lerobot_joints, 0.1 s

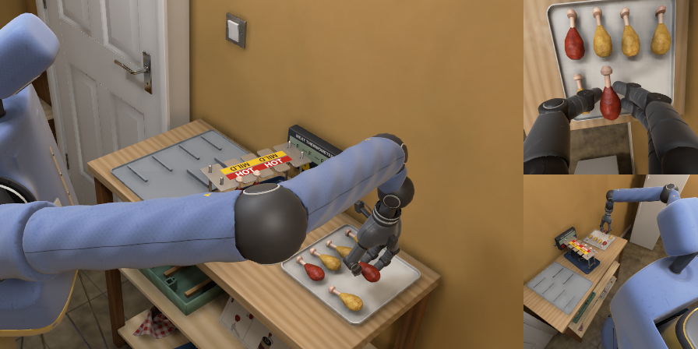R joints 113 20 -116 84 -67 30 126, 866 -32 82, -5 17 -98, 87 50 4, 22, tips 0 -25 176, 15 12 178, -15 27 177. Torso joints 575. Base. Camera 501 -1097 1103, 7 81 -58, 100 -5 6
{"j1.pos": 113.1, "j2.pos": 19.9, "j3.pos": -115.7, "j4.pos": 83.5, "j5.pos": -66.9, "j6.pos": 30.2, "j7.pos": 125.6, "grip.pos": 15, "thumb_x.pos": 0.0, "thumb_y.pos": -25.1, "thumb_z.pos": 176.1, "index_x.pos": 15.2, "index_y.pos": 12.0, "index_z.pos": 177.7, "middle_x.pos": -15.2, "middle_y.pos": 27.3, "middle_z.pos": 177.4, "t1.pos": 575.0, "forward.pos": 0.0, "left.pos": 0.0, "turn_left.pos": 0.0}

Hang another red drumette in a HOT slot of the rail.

{"j1.pos": 109.5, "j2.pos": 25.5, "j3.pos": -108.8, "j4.pos": 86.2, "j5.pos": -62.6, "j6.pos": 34.1, "j7.pos": 131.8, "grip.pos": 5, "thumb_x.pos": 0.0, "thumb_y.pos": -18.5, "thumb_z.pos": 174.1, "index_x.pos": 15.2, "index_y.pos": 6.2, "index_z.pos": 175.5, "middle_x.pos": -15.2, "middle_y.pos": 21.8, "middle_z.pos": 176.4, "t1.pos": 576.5, "forward.pos": 0.0, "left.pos": 0.1, "turn_left.pos": 0.0}
